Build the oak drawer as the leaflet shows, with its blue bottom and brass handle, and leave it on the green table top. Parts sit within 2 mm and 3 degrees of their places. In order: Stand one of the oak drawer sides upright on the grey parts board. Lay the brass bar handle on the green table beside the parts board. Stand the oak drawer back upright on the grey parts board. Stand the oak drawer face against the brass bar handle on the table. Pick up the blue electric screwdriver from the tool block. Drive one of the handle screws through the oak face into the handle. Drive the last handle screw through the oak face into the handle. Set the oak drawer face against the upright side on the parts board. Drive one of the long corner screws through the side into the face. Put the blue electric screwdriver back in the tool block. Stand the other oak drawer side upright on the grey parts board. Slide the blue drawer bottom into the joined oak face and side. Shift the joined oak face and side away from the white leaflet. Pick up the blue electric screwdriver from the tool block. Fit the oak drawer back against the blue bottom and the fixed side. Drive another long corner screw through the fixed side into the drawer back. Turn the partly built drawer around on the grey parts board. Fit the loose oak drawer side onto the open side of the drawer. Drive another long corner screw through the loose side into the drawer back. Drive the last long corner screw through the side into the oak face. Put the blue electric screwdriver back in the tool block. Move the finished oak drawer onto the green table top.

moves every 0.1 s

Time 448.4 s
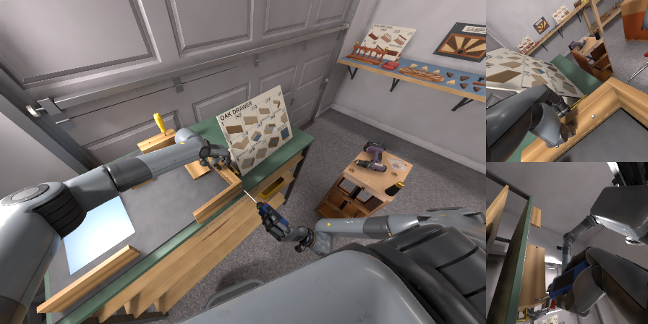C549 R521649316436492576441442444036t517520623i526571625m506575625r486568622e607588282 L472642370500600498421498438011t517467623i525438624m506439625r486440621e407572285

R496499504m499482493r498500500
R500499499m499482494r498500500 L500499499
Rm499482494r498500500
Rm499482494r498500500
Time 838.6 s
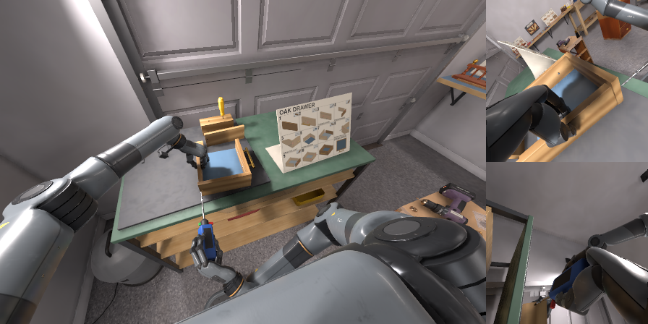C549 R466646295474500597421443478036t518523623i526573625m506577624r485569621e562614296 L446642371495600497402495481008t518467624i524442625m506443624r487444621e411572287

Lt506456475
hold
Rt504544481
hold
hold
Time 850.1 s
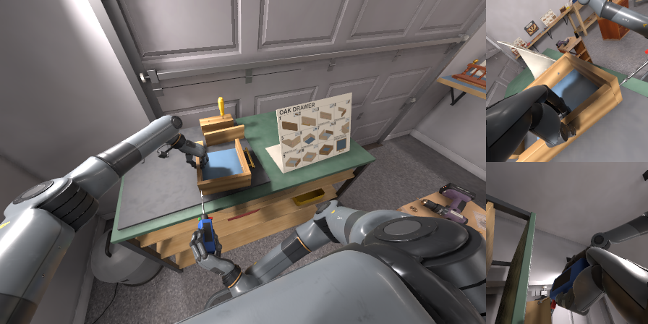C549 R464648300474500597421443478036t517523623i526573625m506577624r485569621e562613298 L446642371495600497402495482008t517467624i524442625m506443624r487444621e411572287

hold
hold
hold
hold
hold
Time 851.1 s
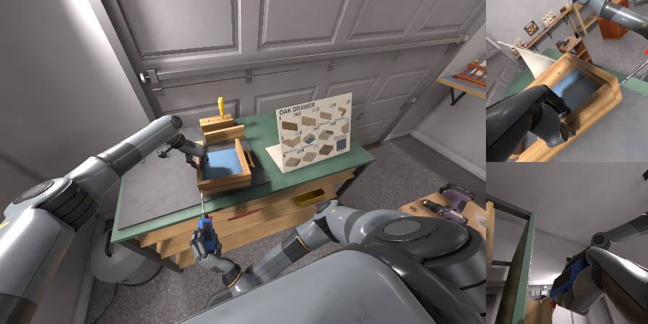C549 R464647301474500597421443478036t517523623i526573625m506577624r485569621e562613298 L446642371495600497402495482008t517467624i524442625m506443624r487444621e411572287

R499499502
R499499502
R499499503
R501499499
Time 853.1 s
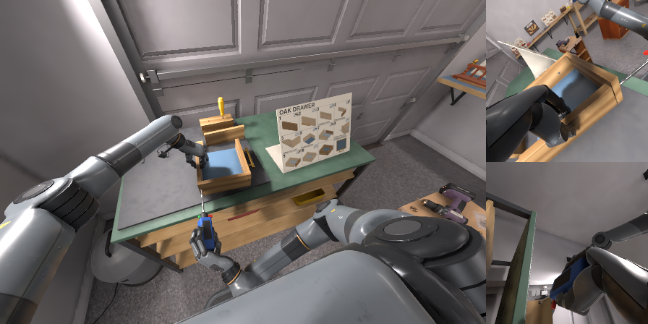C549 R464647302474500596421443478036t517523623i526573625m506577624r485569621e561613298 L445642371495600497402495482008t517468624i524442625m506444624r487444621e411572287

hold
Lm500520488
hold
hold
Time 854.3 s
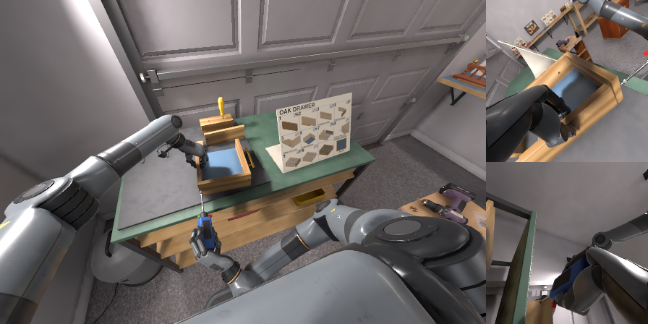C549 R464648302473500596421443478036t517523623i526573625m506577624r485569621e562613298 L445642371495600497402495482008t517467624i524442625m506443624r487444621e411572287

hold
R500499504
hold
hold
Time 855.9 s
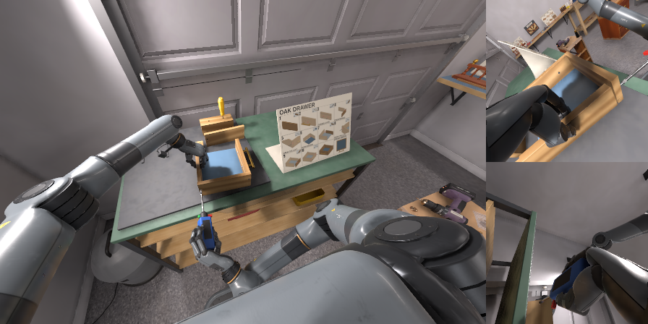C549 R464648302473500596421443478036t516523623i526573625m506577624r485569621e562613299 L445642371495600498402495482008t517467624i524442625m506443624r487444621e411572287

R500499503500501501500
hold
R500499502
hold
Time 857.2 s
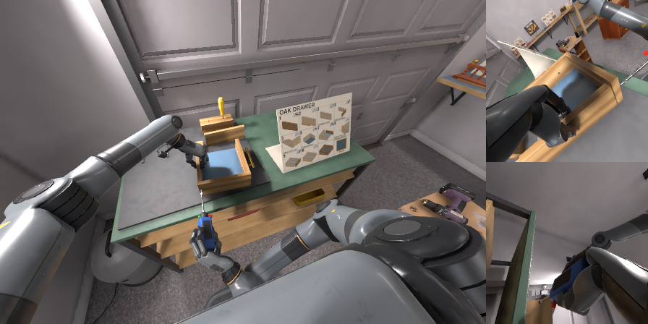C549 R464647302474500597421442478036t517523623i526573625m506577624r485569621e562613298 L446642371495600497402495482008t517467624i524442625m506443624r487444621e411572287

R500499500
hold
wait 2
R501499499
hold
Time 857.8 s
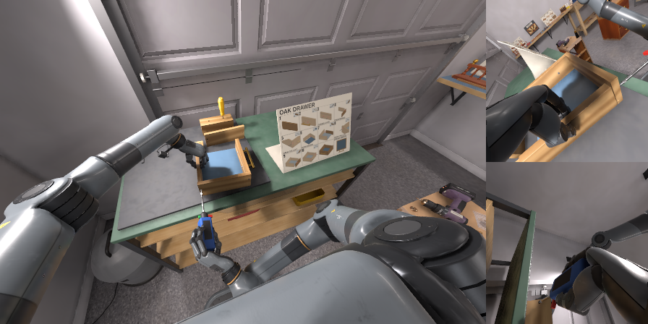C549 R464647302474500597421442479036t517523623i526573625m506577624r485569621e562613298 L446642371495600497402495482008t517467624i524442625m506443624r487444621e411572287

hold
hold
hold
R500500500500500499500
hold
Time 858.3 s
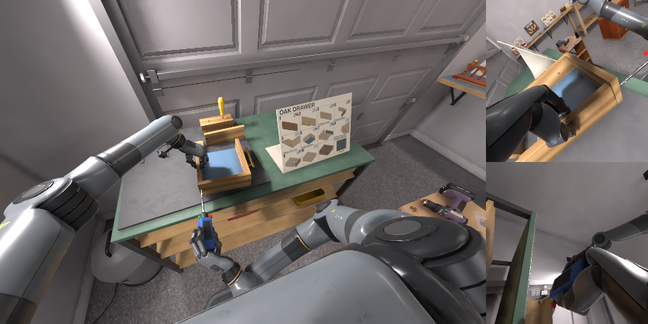C549 R464648302474500596421443478036t517523623i526573625m506577624r485569621e562613298 L446642371495600497402495482008t517467624i524442625m506444624r487444621e411572287

R500499500
hold
hold
hold
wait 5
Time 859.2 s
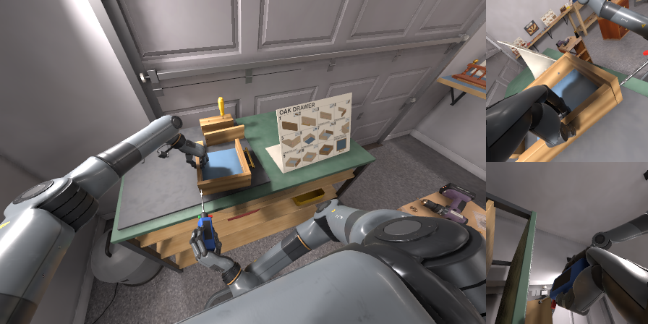C549 R464647302474500597421443478036t517523623i526573625m506577624r485569621e562613298 L446642371495600497402495482008t517467624i524442625m506443624r487444621e411572287

Lt503474490i499517492m500511494r500503499
Lt500497500i500502500m500501500r500501500
Lt500501500i500499500m500499500r500499500
Lt500501500i500498500m500498500r500498500
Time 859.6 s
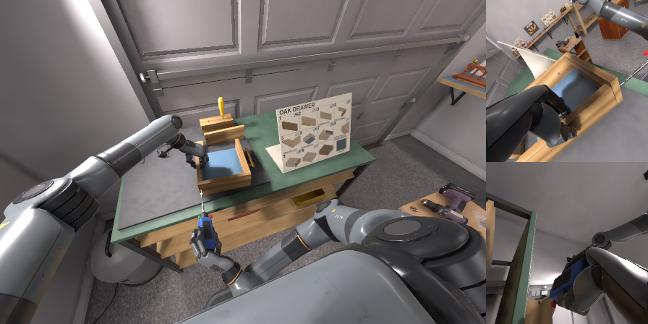C549 R464647302474500597421443478036t517523623i526573625m506577624r485569621e562613298 L446642371495600497402495482012t517470624i525441625m506442625r487444621e411572287

Lt500501499i500498499m500498499r500497500
Lt500501499i500498499m500498499r500497500
Lt500506499i501492500m500492500r499490500
L500500500t500507500i501490500m500489501r499490499
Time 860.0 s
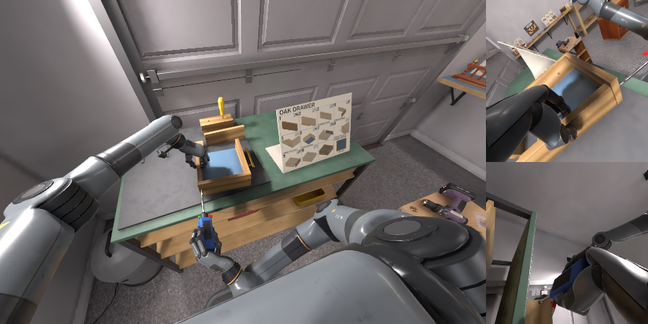C549 R464647302474500597421443478036t517523623i526573625m506577624r485569621e562613298 L446642371495600497402495482015t517471623i525439624m506440624r486441621e411572287

Lt500505500i501492500m500492501r499491500
L500500500i500497500
Lm500499500
Lr500499500
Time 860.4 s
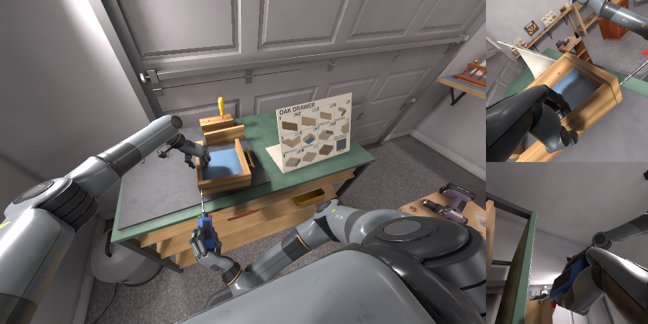C549 R464647302474500597421443478036t517523623i526573625m506577624r485569621e562613298 L446642371495600497402495482030t517477623i526430625m506431625r485430621e411572287

hold
hold
hold
hold
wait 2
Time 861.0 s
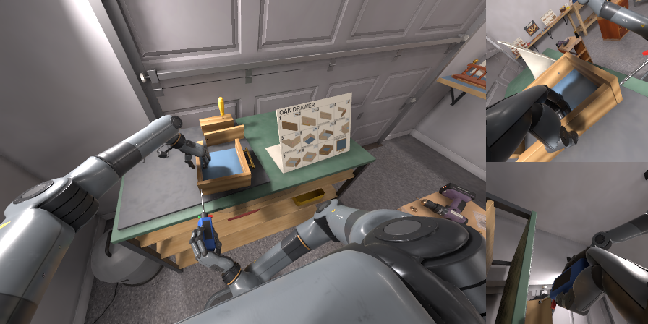C549 R464647302474500597421443478036t517523623i526573625m506577624r485569621e562613298 L446642371495600497402495482030t517477623i526430625m506430625r485430621e411572287

hold
hold
L500498500
L500495500
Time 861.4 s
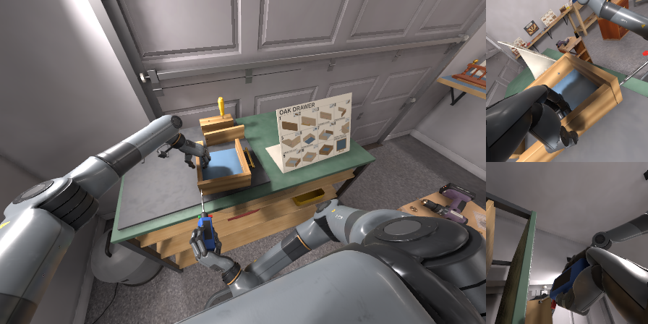C549 R464647302474500597421443478036t517523623i526573625m506577624r485569621e562613298 L446642371495600497402495482030t517477623i526430625m506430625r485430621e411572287

L500489499
L500482499
L499479497
L499482492500499499500
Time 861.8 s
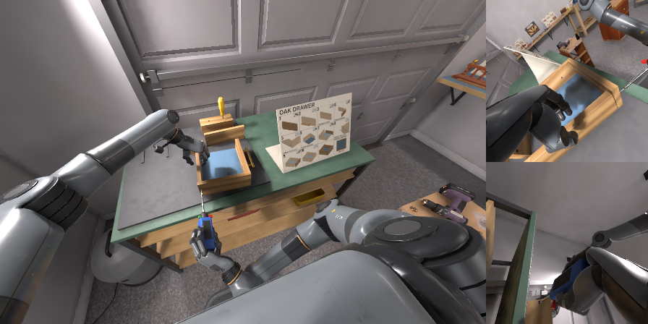C549 R464647302474500597421443478036t517523623i526573625m506577624r485569621e562613298 L445634370495600497402495482030t517477623i526430625m506430625r485430621e408570286

L497488487499498498500
L496494481499497497500
L495497477499496496500
L495499475498496496500e475501479
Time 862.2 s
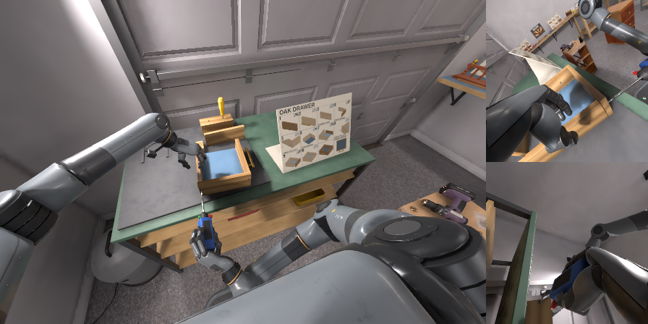C549 R464647302474500597421443478036t517523623i526573625m506577624r485569621e562613298 L444632362500600496403499477030t517477623i526430625m506430625r485430621e397570279

L496499477498497496500e479499481
L497501481499498497500
L498502486499498498500
L499503492
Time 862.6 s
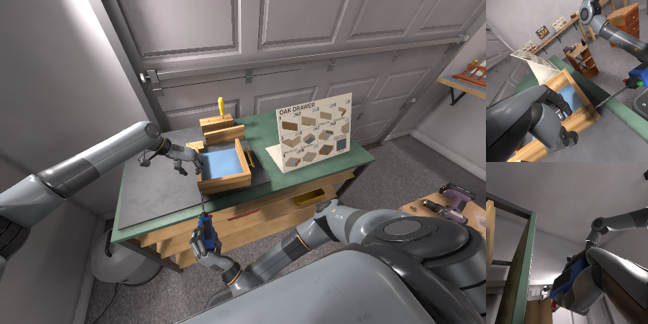C549 R464647302474500597421443478036t517523623i526573625m506577624r485569621e562613298 L443632354504600495404502474030t517477623i526430625m506430625r485430621e390570272

hold
L500501500500500499500
hold
hold
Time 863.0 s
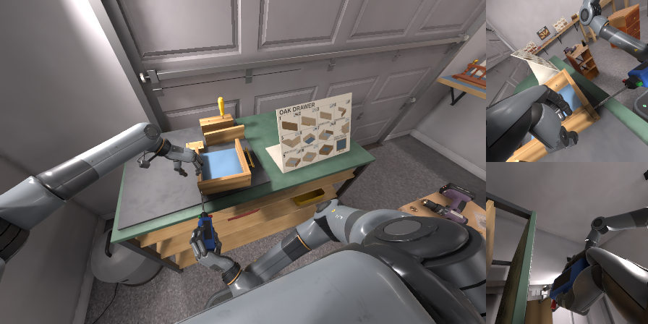C549 R464647302474500597421443478036t517523623i526573625m506577624r485569621e562613298 L443633354505600495404503474030t517477623i526430625m506430625r485430621e390570271

hold
hold
hold
hold
hold
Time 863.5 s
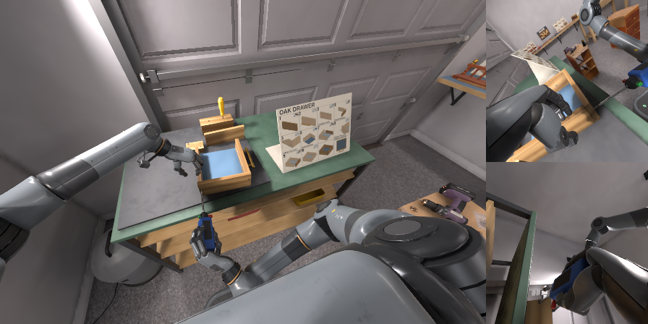C549 R464647302474500597421443478036t517523623i526573625m506577624r485569621e562613298 L443633354505600495404503474030t517477623i526430625m506430625r485430621e390570271

hold
L500503500
L500506500
L500508499
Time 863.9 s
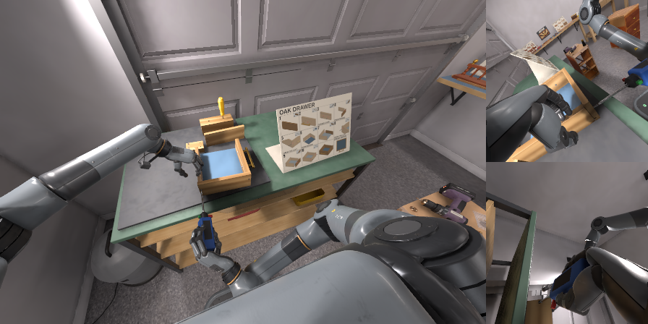C549 R464647302474500597421443478036t517523623i526573625m506577624r485569621e562613298 L443634354505600495404503474030t517477623i526430625m506430625r485430621e390571271

L500507499
hold
L500503500
L500503500m500498501
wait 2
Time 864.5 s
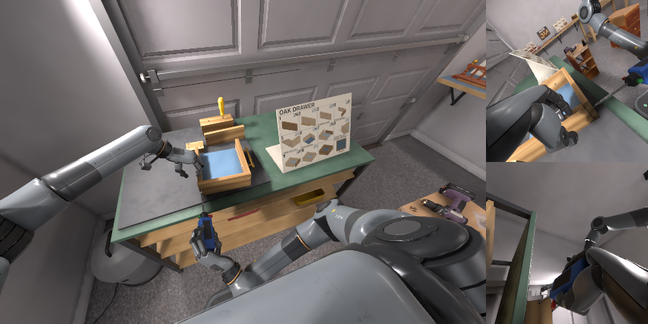C549 R464647302474500597421443478036t517523623i526573625m506577624r485569621e562613299 L443635354505600495404503474030t517477623i526430625m506432624r485430621e390572272

Lm500497502
hold
Lm500496502
hold
hold
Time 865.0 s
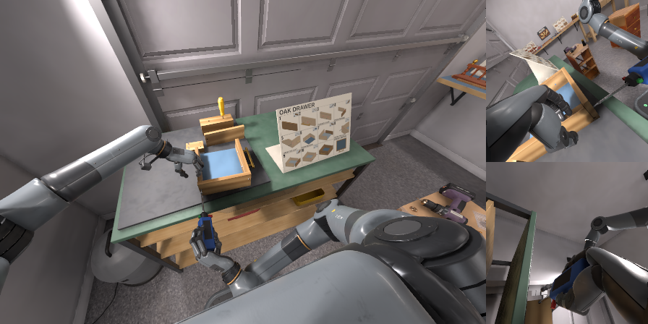C549 R464647302474500597421443478036t517523623i526573625m506577624r485569621e562613299 L443635354505600495404503474030t517477623i526430625m506431624r485430621e390572272

L500501499m500496502
L500500500m500495502
L501500500
L502502500m500496502
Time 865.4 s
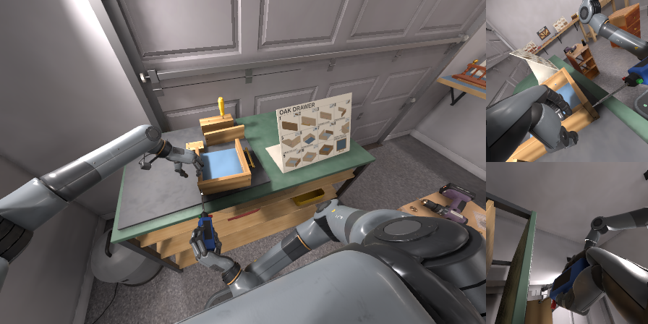C549 R464647302474500597421443479036t517523623i526573625m506577624r485569621e562613298 L443635354505600495404503473031t517477623i526430625m506429625r485430621e390572271

L502505500
L502508500
L501511499
L500512499
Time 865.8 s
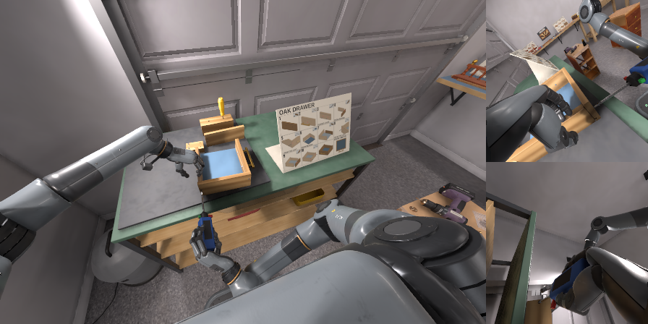C549 R464647302474500597421443479036t517523623i526573625m506577624r485569621e562613299 L444635355505600496404504473029t517477623i526431625m506433623r485430621e390572272

L499512499m500493503
Lm500492503
Lm500491503
Li500498500m500490503
Li500498501m500489504
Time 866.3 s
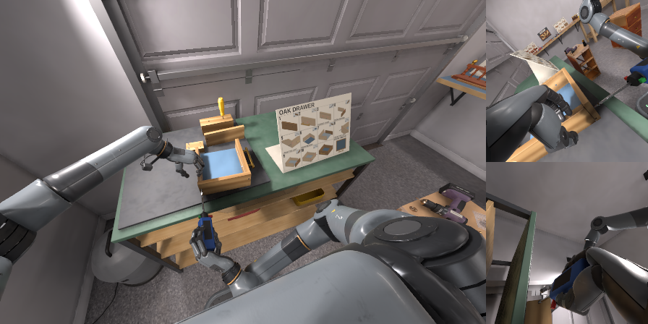C548 R464647302474500597421443478036t517523623i526573625m506577624r485569621e562613299 L444636355506600496404505473029t517477623i526431624m506433623r485430621e390573272

Lm500489504
Lm500489504
Lm500489504
Lm500489504
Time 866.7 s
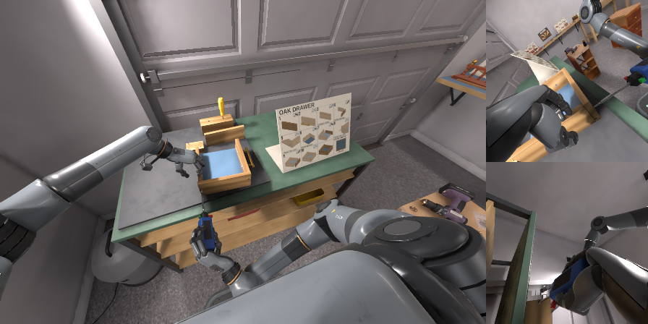C548 R464647302474500597421443479036t517523623i526573625m506577624r485569621e562613299 L443635355506600496404505473030t517477623i526429625m506432623r485430621e390573272

Lm500489504
L499513499m500488504
L498515499
R499500503 L498517499m500488505
L498519499i500501500m500488505
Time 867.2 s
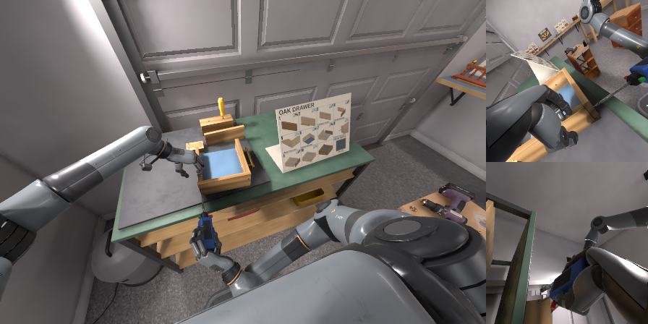C548 R464647303474500597421443479036t517523623i526573625m506577624r485569621e561613300 L443636355506600497404505473031t517477623i526429625m506431624r485430621e390573272

L497520499m500487505
L497522499
L497522499
R499501504 Lm500485505
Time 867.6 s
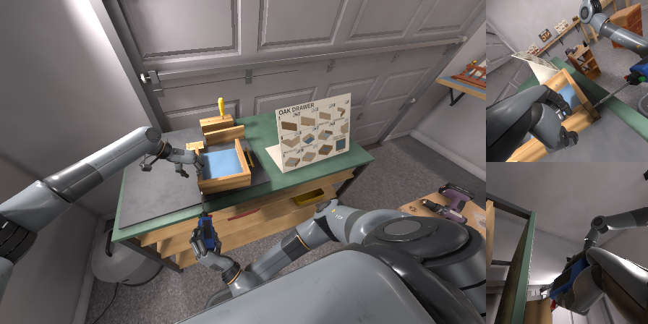C548 R464647303474500597421443478036t517523623i526573625m506577624r485569621e561613300 L443636356507600497404506474030t517477623i526430625m506432624r485430621e390573273

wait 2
Lm500484505
Lm500484505
Lm500483506
R499501506
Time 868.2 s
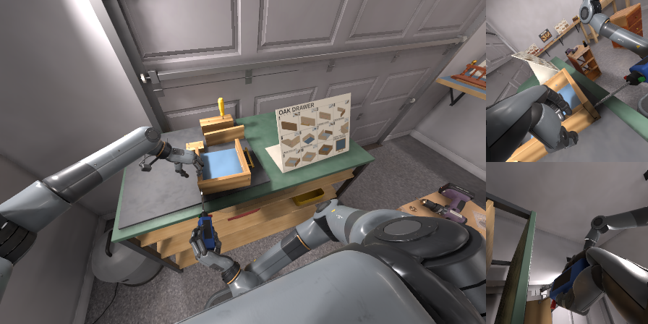C548 R464647303474500597421443478036t517523623i526573625m506577624r485569621e561613300 L443636356507600498404506474030t517477623i526429625m506431624r485430621e390573273

R499501507 Li500501500m500483506
R499501506 Lm500482506
hold
R499501505500500500500
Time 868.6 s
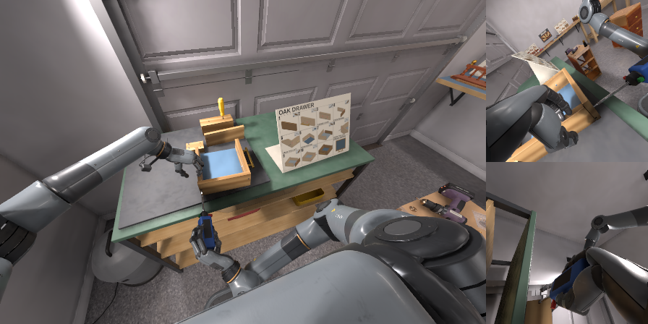C548 R464647304474500597421443478036t517523623i526573625m506577624r485569621e561613300 L443636356507600498404506474030t517477623i526429625m506431624r485430621e390573273

Li500502500
Lm500481506
hold
hold
Li500503501
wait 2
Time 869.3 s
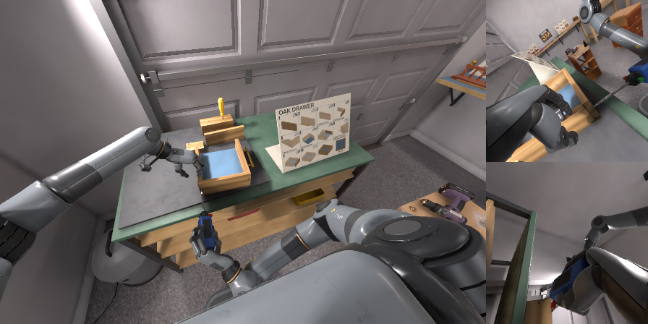C548 R464647304474499597421443478036t517523623i526573625m506577624r485569621e561613300 L443636356507600498404506473031t517477623i526429625m506431624r485430621e390573273

L497523499
L496524498m500481505
L495525498i500504499
L495525498
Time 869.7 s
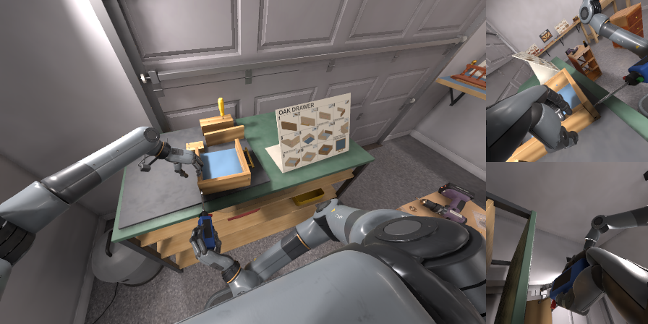C548 R464647304474499597421443478036t517523623i526573625m506577624r485569621e561613300 L442636356508600498404507473031t517477623i526428626m506430625r485430621e390574272

hold
hold
Li499506498
Li499507498
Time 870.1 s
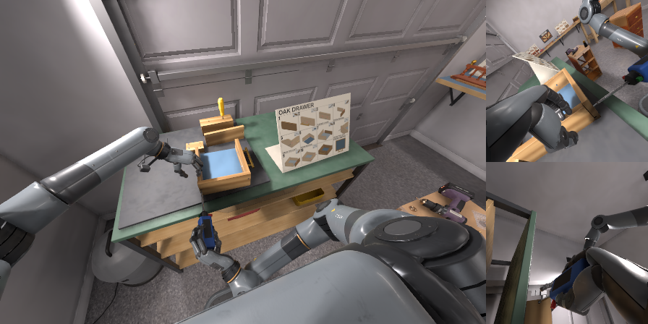C548 R464647304474499597421443478036t517523623i526573625m506577624r485569621e561613300 L442636356508600498404507473032t517477623i526428625m506429624r485430621e389574272

hold
Lm500484506
Li500498501m500485506
Li500496501m500486506
Lm500487506
Lm500488506
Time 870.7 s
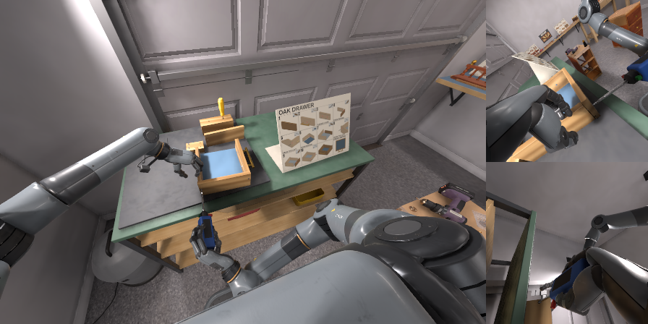C548 R464647304474499597421443478036t517523623i526573625m506577624r485569621e561613301 L442636356507600499404507474031t517477623i525433624m506427624r485430621e389574272

L496525499i500496500m500489506
L495525498i500496501
L495525498i500496501m500490506
Li500496501m500491506
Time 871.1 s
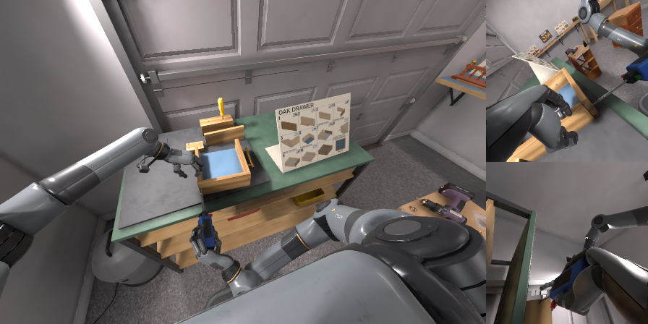C548 R463647304474499597421443478036t517523623i526573625m506577624r485569621e561613301 L441636356508600499404507474031t517477623i525432624m506426624r485430621e389574272

Li500496501m500493506
Li500495501
Lm500494506
Lm500495506
Li501494501m500496506
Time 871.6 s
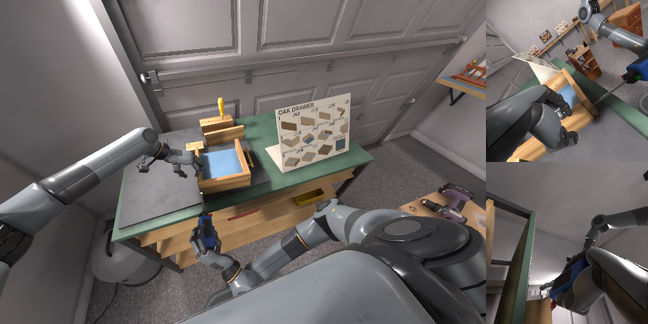C548 R463647304474499597421443478036t517523623i526573625m506577624r485569621e561613301 L441636356508600499404507474031t517477623i525432624m506427624r485430621e389574272

Lm500496506
Lm500495506
hold
hold
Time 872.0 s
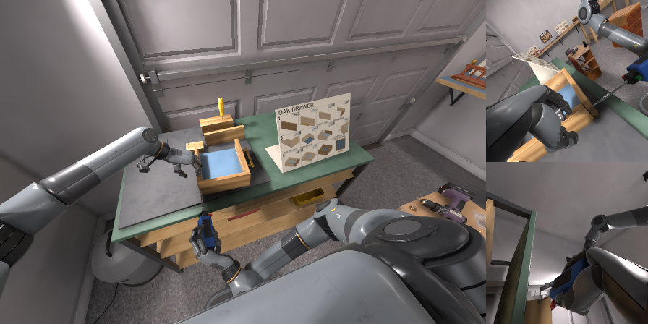C548 R463647304474499596421443478036t517523623i526573625m506577624r485569621e561613301 L441636356508600499404507474031t517477623i526428625m506431625r485430621e389574272

hold
L495527496i500499500
L496527495
Li500500501m500491505
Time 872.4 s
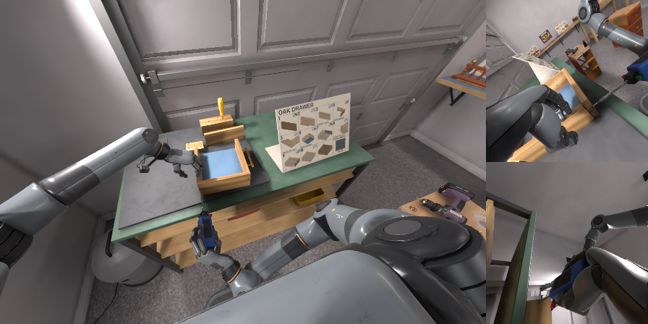C548 R463647304473499596421443478036t517523623i526573625m506577624r485569621e561613300 L441636356507600500404507474031t517477623i526428625m506432625r485430621e389574271

Rt507544480m499484495
L495527495i500500501m500490505
Li500501500
Rm499484495 Li500502500m500491505
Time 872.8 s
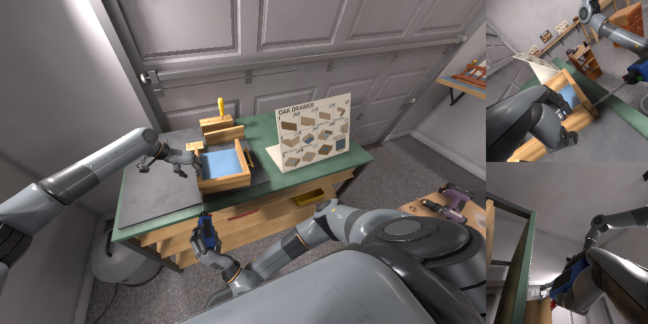C548 R463647304474499596421443478036t517523623i526573625m506577624r485569621e561613300 L441636355508600499404507473032t517477623i526427626m506430625r485430621e389574271

R498501505m499484495 Li500503499
R498501506m499484495
Rm499484495 Li500504499
R498501506m499484495 Lm500490505
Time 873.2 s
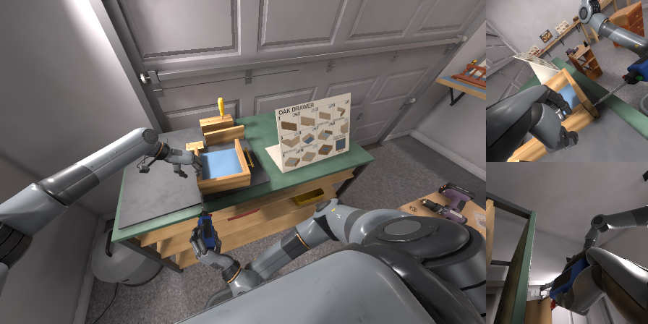C548 R463647304473499596421443478036t517523623i526573625m506577624r485569621e561613300 L441636356508600500404507473031t517477623i526428625m506431624r485430621e389574271

Rm499484495 Li500504500
Rm499484495 Li500505500m500489505
R498501507m499484495
Rm499484495 Lm500488505
Rm499484495 Li499506499
Rm499484495
